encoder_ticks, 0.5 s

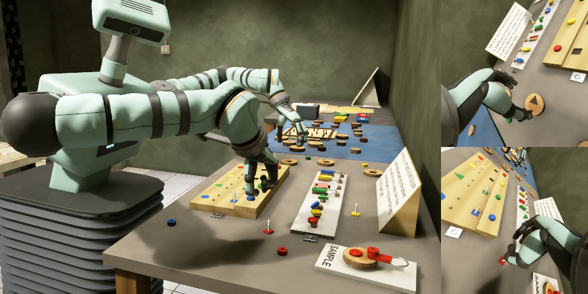R joints 97 76 -67 96 131 -68 -8, 602 -187 863, -1 0 -100, 42 91 0, 6, tips 14 26 90, 15 53 91, 5 36 62. L joints 88 95 -59 117 104 -65 45, 565 278 874, 0 0 -100, -92 38 0, 60, tips 13 -4 105, 20 -76 105, 6 -77 105. Torso joints 91. Base. Camera 776 -846 1118, -36 91 -23, 93 37 1
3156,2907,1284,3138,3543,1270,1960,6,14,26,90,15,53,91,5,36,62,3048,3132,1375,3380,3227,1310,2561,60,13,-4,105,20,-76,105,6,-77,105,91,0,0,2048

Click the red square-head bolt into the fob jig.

3117,2898,1271,3100,3476,1327,1966,6,14,26,90,15,53,91,6,36,62,3020,3109,1343,3427,3067,1285,2801,61,13,-3,104,20,-76,105,5,-76,105,91,0,0,2048
